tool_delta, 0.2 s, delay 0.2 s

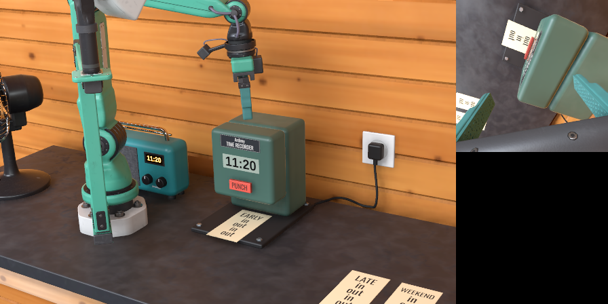R 20 486 1665, 6 100 -1, -2 1 100, 110. Camera 789, -2 34 94, 100 4 0

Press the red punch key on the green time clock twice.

R566423534505491531500
